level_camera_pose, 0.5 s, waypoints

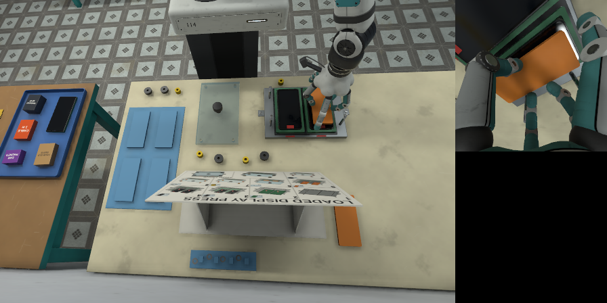R 242 675 448, 0 100 0, 100 0 -4, 50, tips 0 -32 146, 89 -29 145, 19 28 146, -19 28 147, -89 -28 145. Base. Camera 739, -9 92 39, 100 10 0
R560669362500600500600500496050t500500500i500500500m500500500r500500500l500500500 B500500500

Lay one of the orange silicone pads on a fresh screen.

R561671362500600500600500496035t500507498m497494498r504494497l499500500
